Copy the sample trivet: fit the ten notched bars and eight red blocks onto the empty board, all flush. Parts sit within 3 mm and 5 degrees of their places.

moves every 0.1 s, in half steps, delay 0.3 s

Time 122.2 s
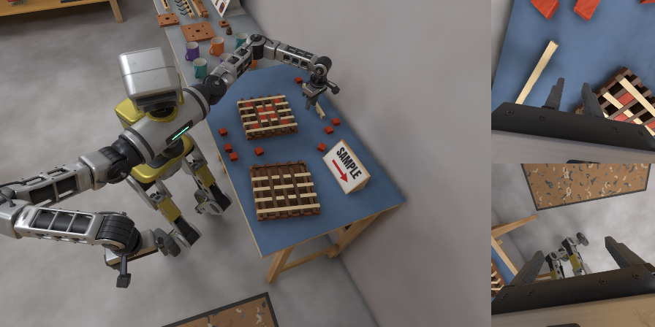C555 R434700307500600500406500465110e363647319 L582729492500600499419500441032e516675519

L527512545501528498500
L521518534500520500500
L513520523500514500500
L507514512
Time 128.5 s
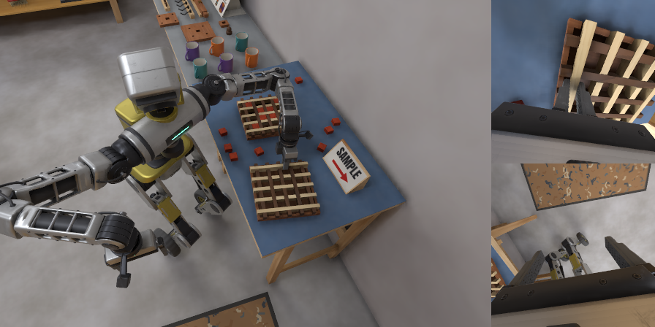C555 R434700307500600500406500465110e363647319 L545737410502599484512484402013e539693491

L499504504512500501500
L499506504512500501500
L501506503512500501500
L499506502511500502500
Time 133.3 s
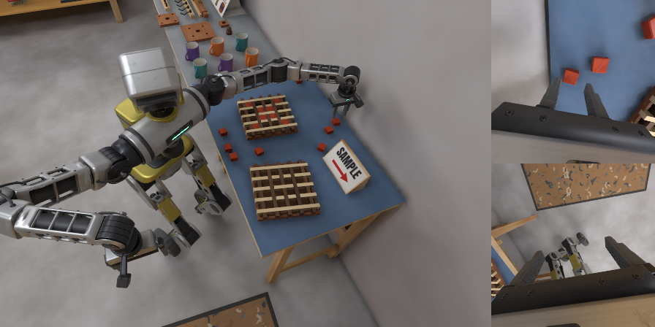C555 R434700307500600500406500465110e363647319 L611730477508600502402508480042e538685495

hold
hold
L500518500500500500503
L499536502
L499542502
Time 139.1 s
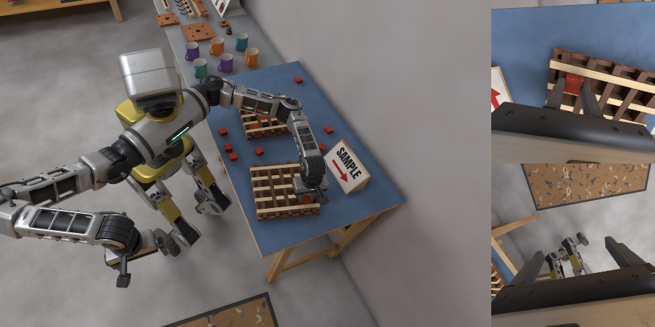C555 R434700307500600500406500465110e363647319 L561733372509600500401509488030e545689442

L500506500
L500504500
hold
hold
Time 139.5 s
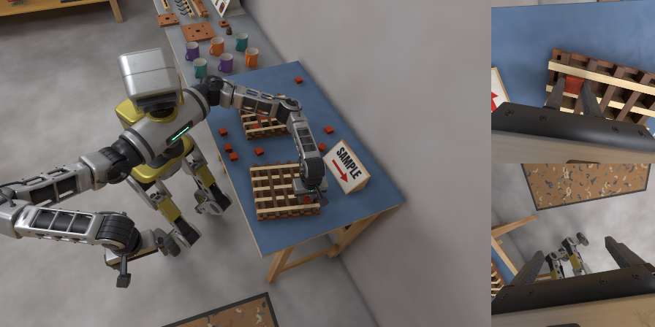C555 R434700307500600500406500465110e363647319 L562734372509600500401509488030e545690442

L500500500500500500520
hold
hold
hold
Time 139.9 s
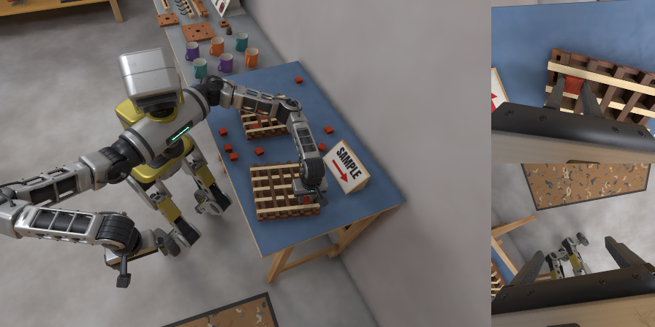C555 R434700307500600500406500465110e363647319 L562735372509600500401509488034e545690442

L501496503
L502478508
L503462521
L503456548499498502500
L506460577501496503500
L508472598
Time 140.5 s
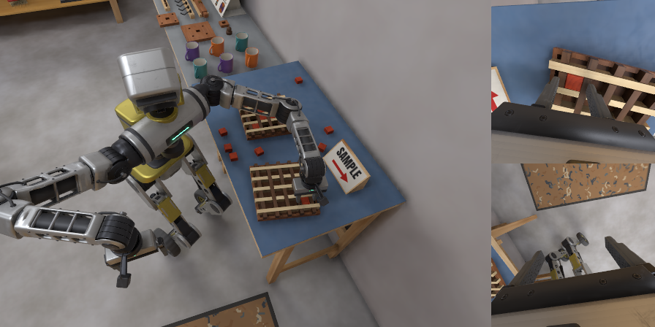C555 R434700307500600500406500465110e363647319 L562733373509600500401509488050e545690443

L509486608501496503500
L508496612
L509500615501496503500
L509502615501496503500
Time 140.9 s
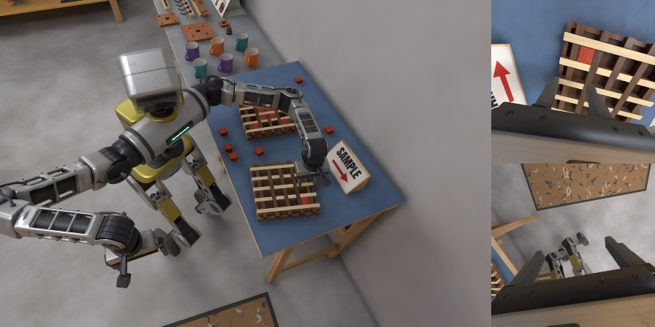C555 R434700307500600500406500465110e363647319 L563725387508600500401508486050e547687456

L510502613501496503500
L508502612501496503500
L508502612502496501500
L510504613501496503500
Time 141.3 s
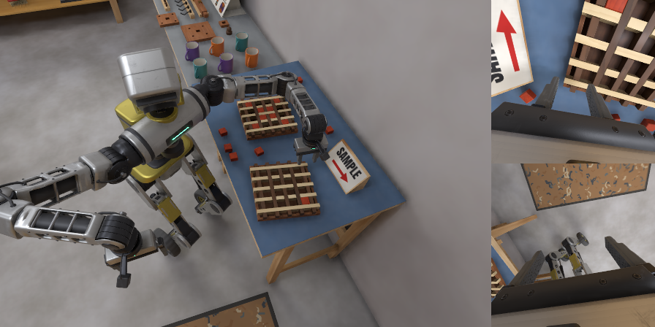C555 R434700307500600500406500465110e363647319 L565725412507600500402507483050e544687479

L510504613501496503500
L510502613501496503500
L508502612501496503500
L510502613499496502500
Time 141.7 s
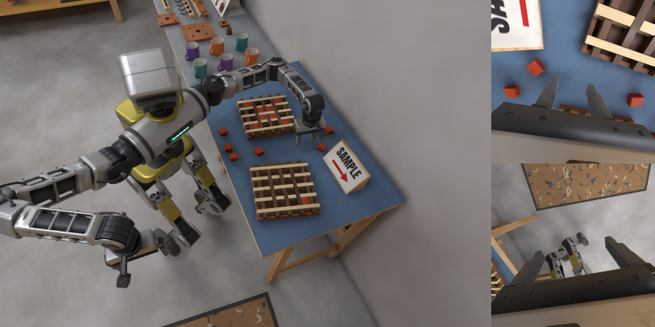C555 R434700307500600500406500465110e363647319 L567725436506600500402506481050e534684500

L509502615500496500500
L509504615502496501500
L508504612501496503500
L511502612501496503500
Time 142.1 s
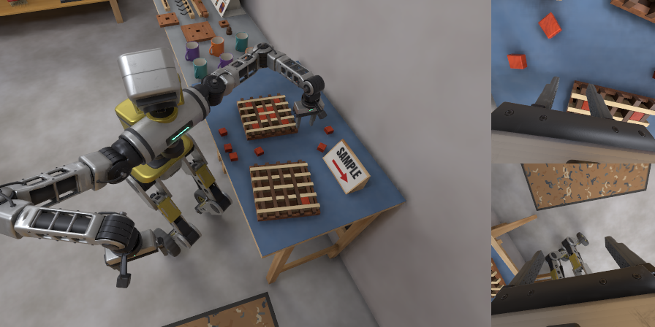C555 R434700307500600500406500465110e363647319 L569726460504600500403504478050e521680515

L510502613501496503500e454488524
L510502613500496500500e459496521
L510502613500496500500
L508504612502496501500
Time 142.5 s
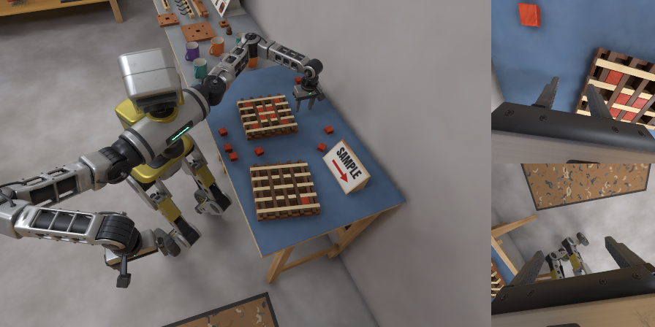C555 R434700307500600500406500465110e363647319 L571726487503600500403503475050e507674525

L508504612501496503500
L510502613499496502500
L510504613500496500500
L509506611502496501500
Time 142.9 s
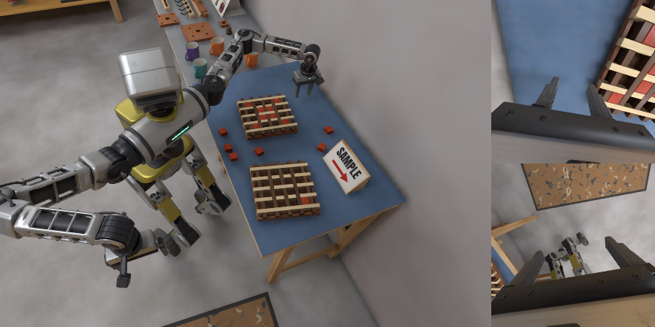C555 R434700307500600500406500465110e363647319 L573727508502600500404502472050e502673527

L508508605502496501500e520512492
L507512592502496501500
L507516575
L507522553502498501500
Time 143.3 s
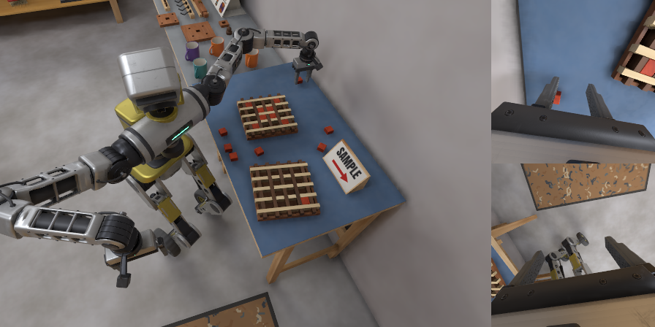C555 R434700307500600500406500465110e363647319 L575728535501600499405500469050e503674526

L505522532
L503514514
hold
hold
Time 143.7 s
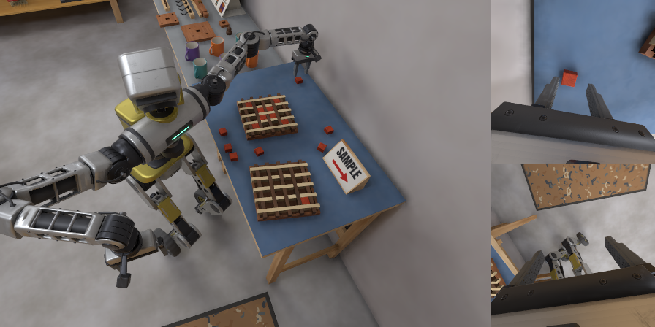C555 R434700307500600500406500465110e363647319 L576731549500600499406500467050e508675524

L500500500
L502504501
L502520501
L502536501
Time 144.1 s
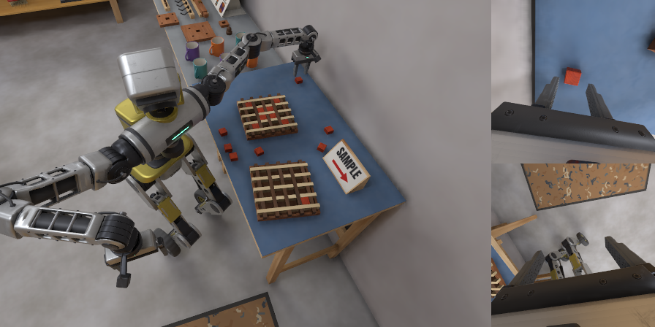C555 R434700307500600500406500465110e363647319 L576733551500600500406500467050e509676523

L502538501500498500500
L500530500
L500516500
L500506500
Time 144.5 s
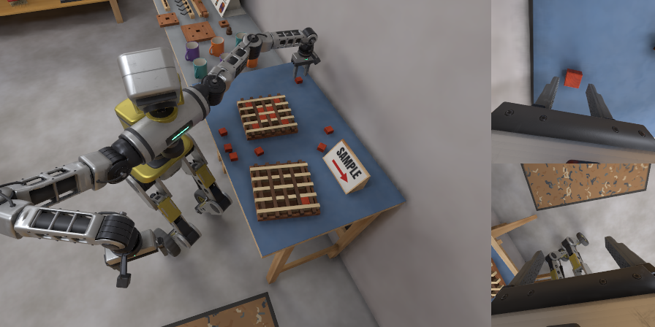C555 R434700307500600500406500465110e363647319 L576737551500600500406500467050e510677523

hold
hold
L500500500500500500460
L500500500500500500460
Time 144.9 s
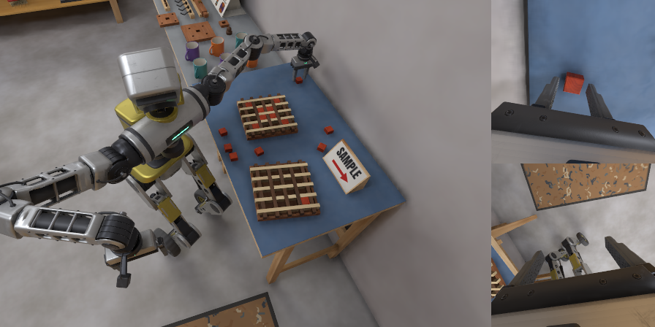C555 R434700307500600500406500465110e363647319 L576741551500600500406500466050e511677522

L500500500500500500460
L500500500500500500490
L499496497500500500490
L500480493500500500490
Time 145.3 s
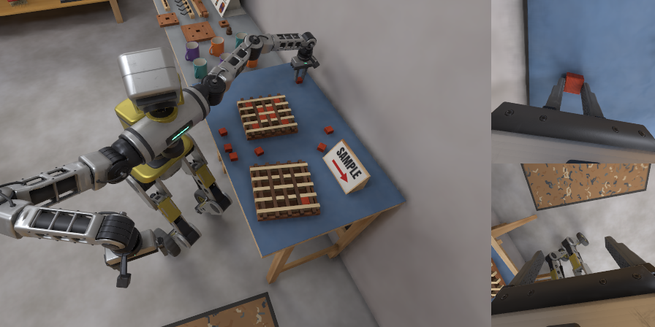C555 R434700307500600500406500465110e363647319 L576741551500600500406500466030e511677523

L498462482
L492456456500502500500
L487458430500504500500e462486520
L484466409500504500500e459488518
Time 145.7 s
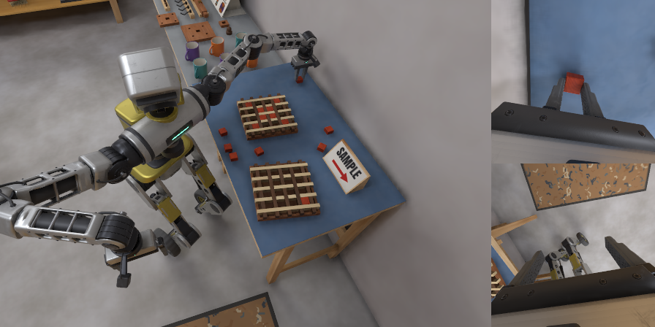C555 R434700307500600500406500465110e363647319 L576738550500600500406500466030e510677523

L485476398498504499500e467490513
L481488393499504502500e477494509
L482494391499504502500
L482498391
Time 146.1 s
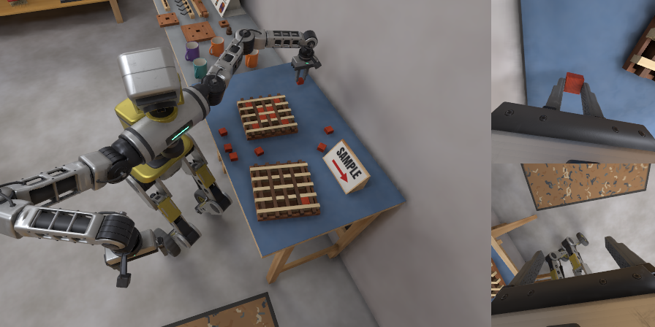C555 R434700307500600500406500465110e363647319 L574730534500600501405501469030e503674526

L482498391497504501500
L482498391497504501500
L484498389499504502500
L484498389499504502500e530514489
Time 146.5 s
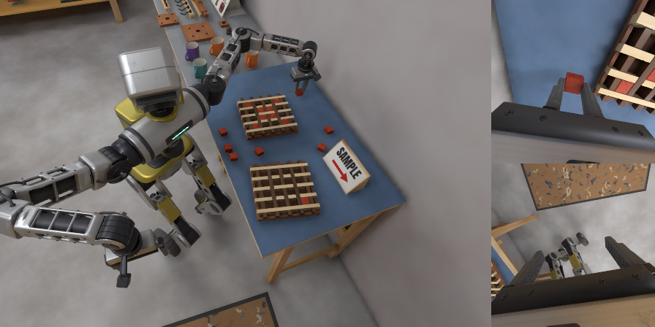C555 R434700307500600500406500465110e363647319 L570729511500600501404501471030e499672528

L482498391500504500500
L482498391498504499500
L482498391499504502500
L482498391499504502500
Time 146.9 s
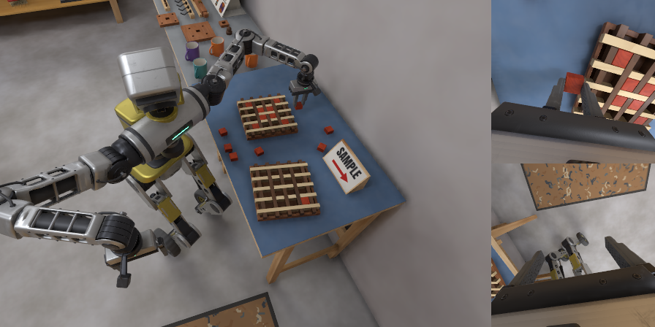C555 R434700307500600500406500465110e363647319 L566728488500600500403500474030e504673526

L482496391500504500500
L482496391498506499500
L482498391
L484498392500504500500
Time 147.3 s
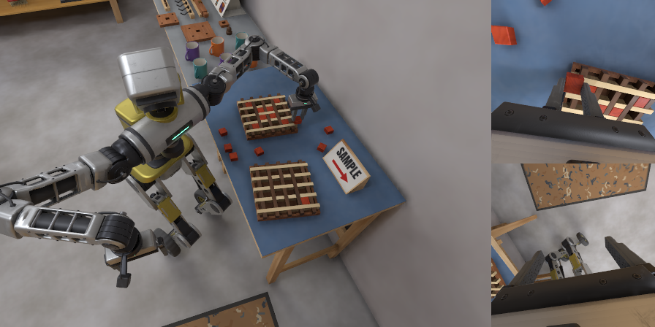C555 R434700307500600500406500465110e363647319 L562728465500600500403500477030e514676520

L482498391500504500500
L482496391500504500500e561520421
L481496393500504500500
L482496391500504500500
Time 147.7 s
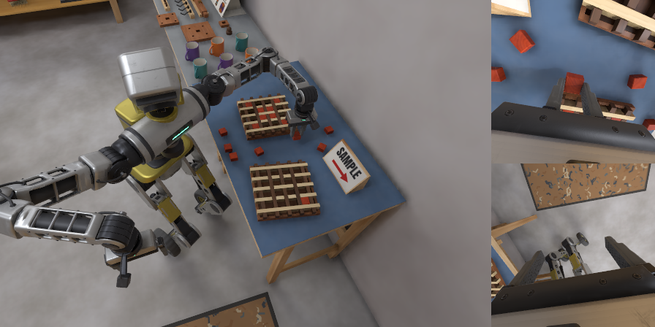C555 R434700307500600500406500465110e363647319 L559727442500600500402500480030e528682509

L482498391499504502500
L484498392498504499500
L483500394498504499500
L482502395498504499500
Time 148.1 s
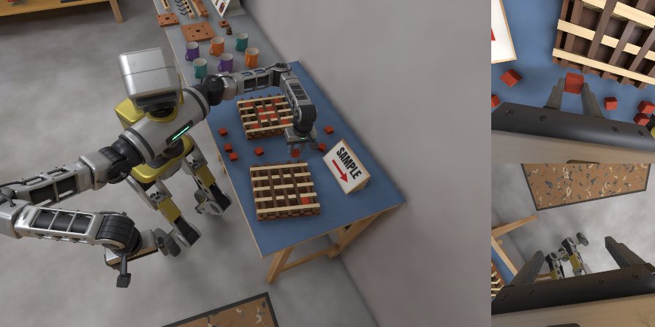C555 R434700307500600500406500465110e363647319 L555726418500600501401500483030e540686490

L483504401500504500500
L486508415500504500500
L490514433
L493518454498502499500
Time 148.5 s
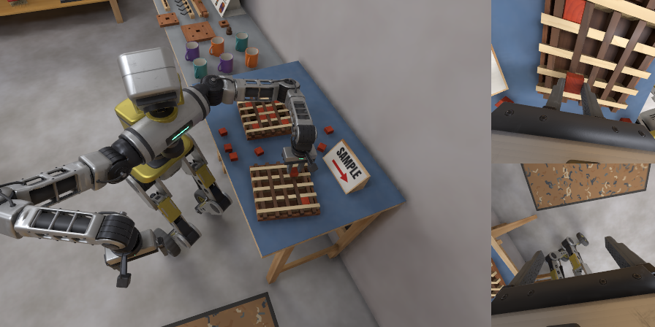C555 R434700307500600500406500465110e363647319 L551726396500600500401500486030e546689468

L496518471
L497512486
hold
hold
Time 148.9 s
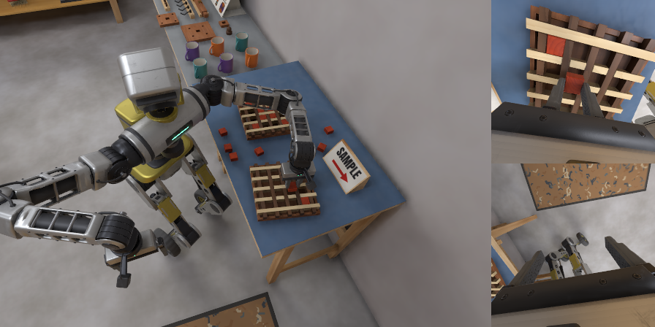C555 R434700307500600500406500465110e363647319 L549729383500600500401500488030e546690454

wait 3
L501504503
L501508503
L499510502
L500510500
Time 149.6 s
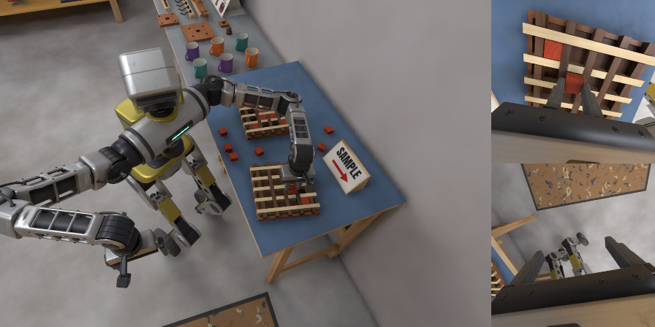C555 R434700307500600500406500465110e363647319 L549730382500600500401500488030e546690452

L500510500
L500512500
L500512500
L500510500
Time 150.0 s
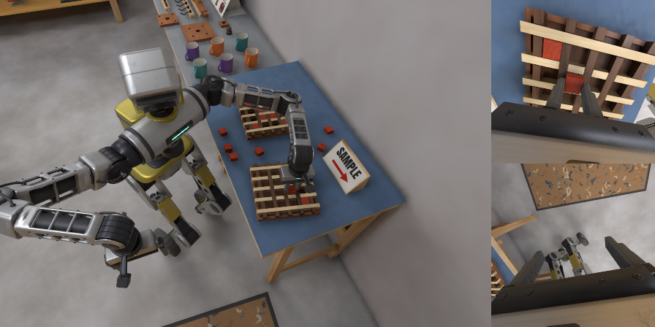C555 R434700307500600500406500465110e363647319 L549732382500600500401500488030e546691453

L500510500
L500508500
hold
hold
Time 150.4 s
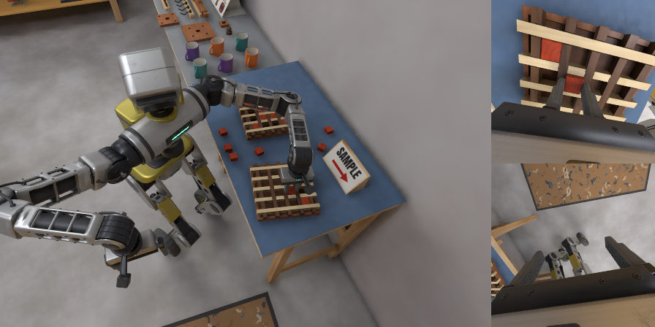C555 R434700307500600500406500465110e363647319 L549734382500600500401500488030e546692453

L500500500498500499520
hold
hold
hold
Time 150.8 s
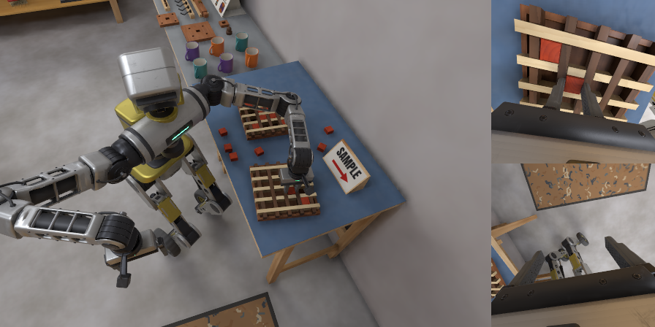C555 R434700307500600500406500465110e363647319 L549736382500600500401500488030e546693453

hold
L504490508
L512478518
L524472536500496500500
L533476554502494501500
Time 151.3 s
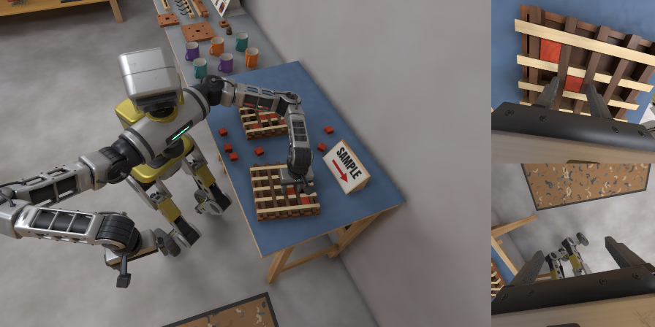C555 R434700307500600500406500465110e363647319 L549736382501600499401501488050e546693454

L545482572500494500500
L553488582500492500500
L555492589499492502500
L555496589502492501500
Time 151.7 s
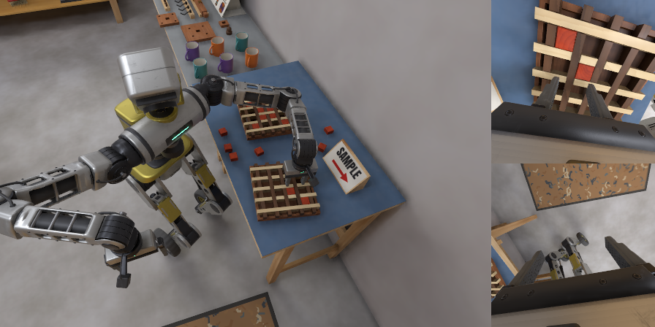C555 R434700307500600500406500465110e363647319 L553731390501600500401501485050e546691460

L555498589502492501500
L557498587500492500500
L557498587500492500500
L557498587500490500500
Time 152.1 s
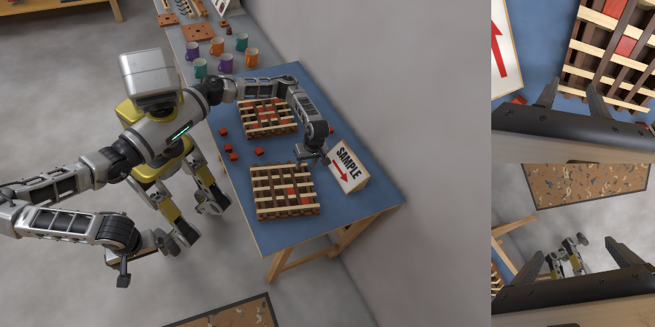C555 R434700307500600500406500465110e363647319 L566729410500600500402500479050e544688479

L554498588500490500500
L555498589501492498500
L555498589503492499500
L557500587502492501500
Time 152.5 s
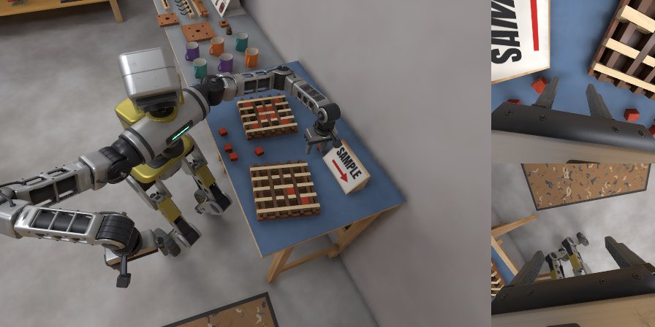C555 R434700307500600500406500465110e363647319 L577728426500600499404500474050e541687488

L553502585500492500500
L552504584501492498500
L547508573501492498500
L540510562500494500500
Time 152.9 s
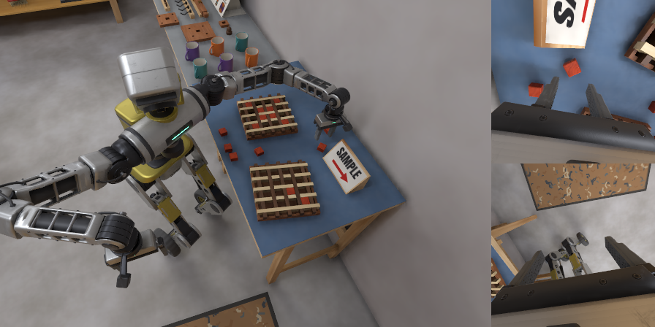C555 R434700307500600500406500465110e363647319 L589728445499600500405499468050e538686494

L530516548500496500500
L520520531
L510516517501498498500
hold
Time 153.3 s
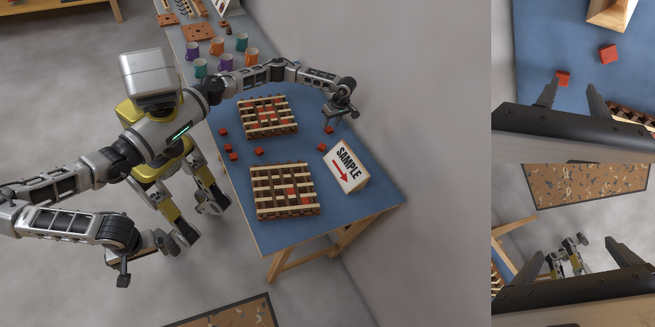C555 R434700307500600500406500465110e363647319 L599730461499600500407499463050e537685496

hold
hold
L500520500e502496501
L500538500
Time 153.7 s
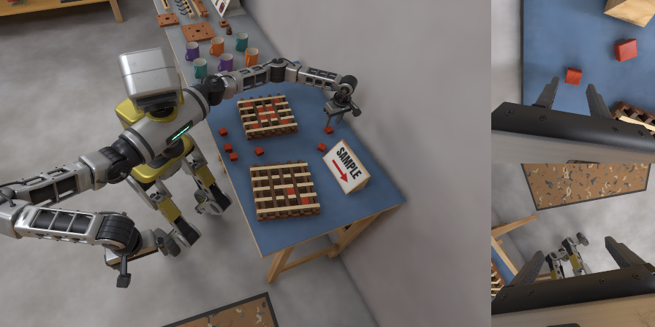C555 R434700307500600500406500465110e363647319 L602732466500600500408500462050e537686496

L500540500500500500500
L500532500
L500518500
L500508500
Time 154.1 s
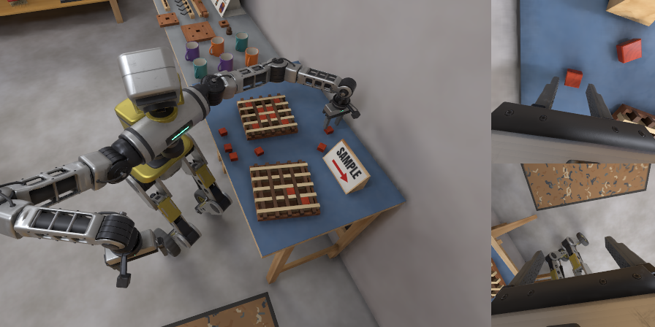C555 R434700307500600500406500465110e363647319 L602736466500600500408500461050e537686497

hold
hold
L500500500500500500460
L500498500500500500460
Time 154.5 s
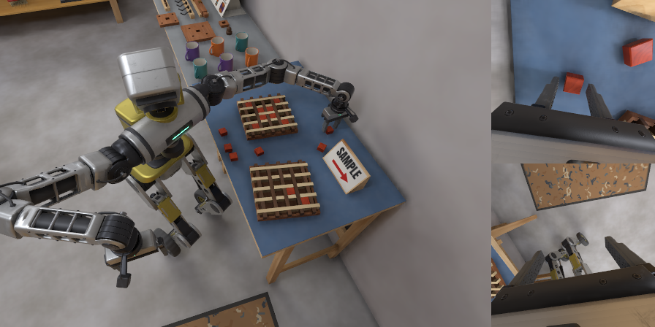C555 R434700307500600500406500465110e363647319 L602741466500600500408500462050e536687497

L500498500500500500467
hold
L498498499
L495482494
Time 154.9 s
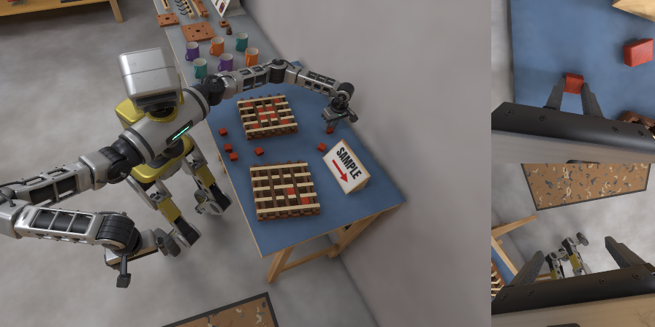C555 R434700307500600500406500465110e363647319 L602741466500600500408500462030e536687497

L490464486500502500500
L475454466500504500500
L460456446500506500500
L446464427500508500500
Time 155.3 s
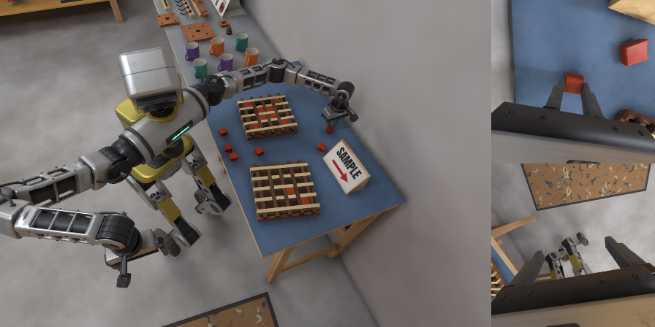C555 R434700307500600500406500465110e363647319 L601738465500600500408500462030e536686497

L438474417499510502500
L435484412499510502500
L433490410499510502500
L433494410502510501500
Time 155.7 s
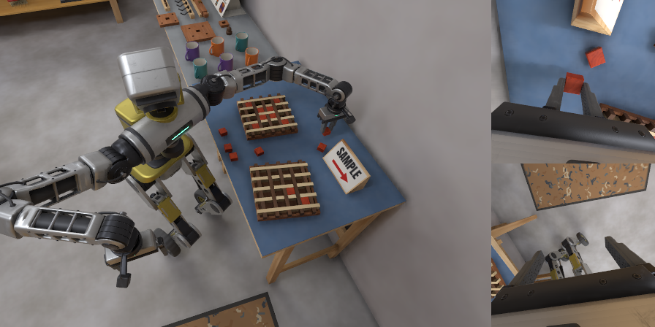C555 R434700307500600500406500465110e363647319 L592730452501600500406501466030e536685498

L435496412500510500500
L435496412499510502500
L433496413499508502500
L433494410500508500500e522502443
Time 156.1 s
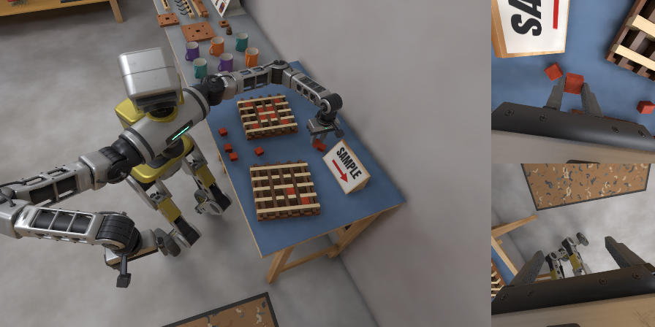C555 R434700307500600500406500465110e363647319 L577728433500600501404501473030e538686494

L433496410500510500500e521500441
L435498414500510500500
L439502419499510502500
L448506428499508502500
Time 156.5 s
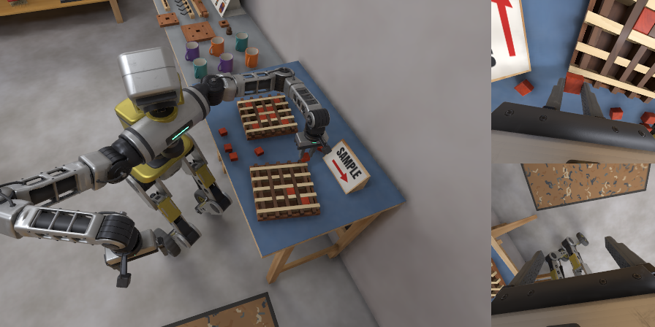C555 R434700307500600500406500465110e363647319 L563727414500600500402500480030e542687484

L456510441500506500500
L469516460500504500500
L481520475
L491514489
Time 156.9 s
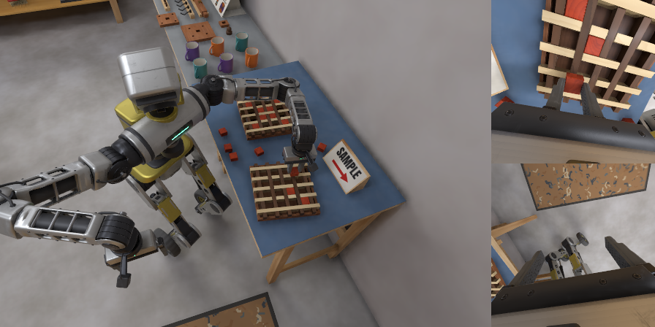C555 R434700307500600500406500465110e363647319 L550728397500600500401500487030e546689467

L498504496
hold
hold
hold
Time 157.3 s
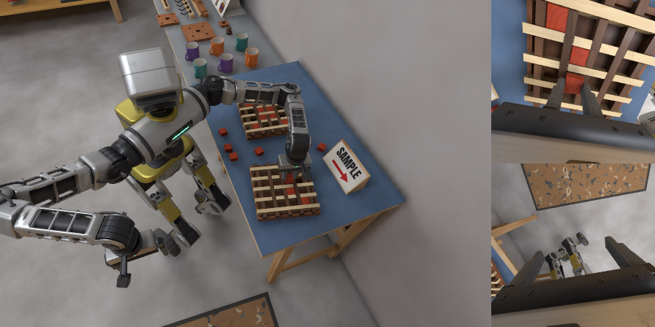C555 R434700307500600500406500465110e363647319 L547730393500600500401500487030e546690464

hold
L501504503498502499500
L501508503
L499510502
L500510500
L500512500
L500512500
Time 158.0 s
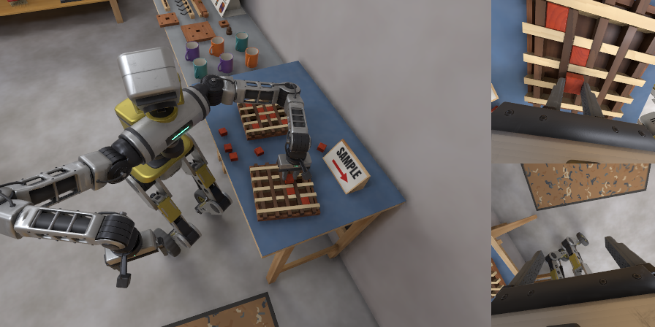C555 R434700307500600500406500465110e363647319 L547731394500600499401500488030e546690465

L500510500
L500508500
L500508500
L500508500
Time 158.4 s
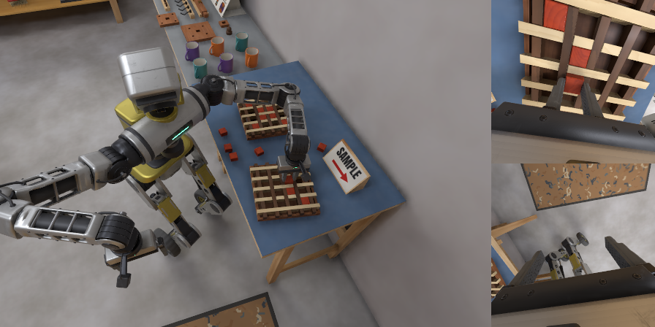C555 R434700307500600500406500465110e363647319 L547734394500600500401500488030e546691465

hold
hold
L500500500500500500520
hold
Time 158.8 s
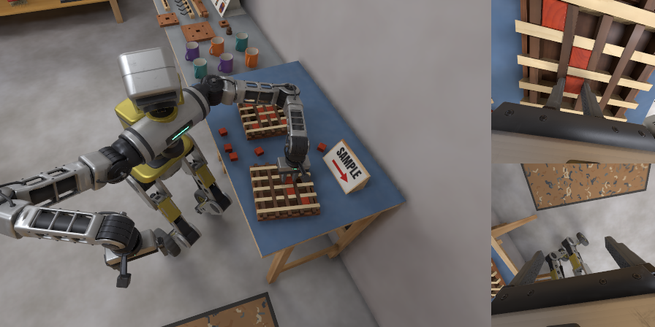C555 R434700307500600500406500465110e363647319 L547735394500600500401500488030e546692465

hold
hold
hold
L502488504500498500500
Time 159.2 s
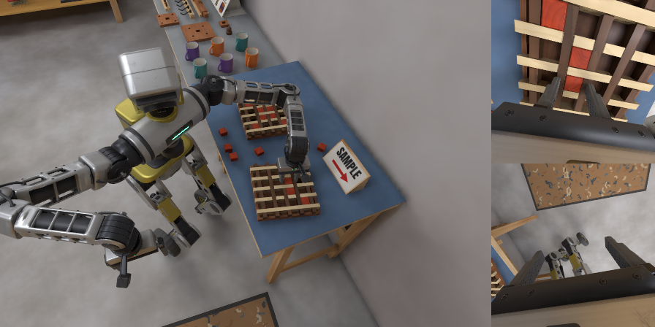C555 R434700307500600500406500465110e363647319 L547736394500600500401500488050e546692465

L508470510500494500500
L524458526500486500500
L542458545500476500500
L556470560500468500500
L563482570500462500500
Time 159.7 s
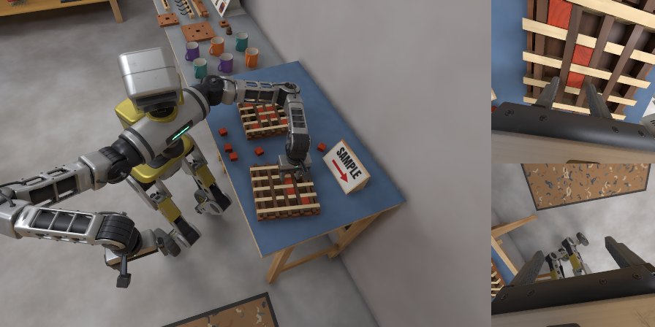C555 R434700307500600500406500465110e363647319 L548731395500600499401500485050e546691466

L567492572500460500500
L567498572502460501500
L567502572502460501500
L566506574500462500500
